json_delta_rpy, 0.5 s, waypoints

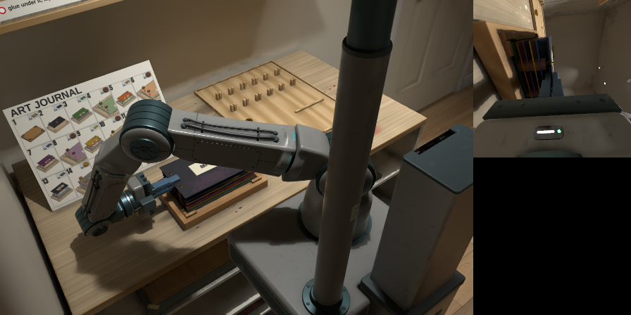R 419 222 90, 1 -100 -3, 0 -3 100, 3. Base. Camera -355 493 863, 64 -39 -66, -56 -83 -5

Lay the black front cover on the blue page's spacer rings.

{"arm": {"position": {"x": 0.2, "y": 0.3, "z": -1.5}, "rotation": {"roll": -1.1, "pitch": -0.1, "yaw": 0.1}, "grip": 0.00}}
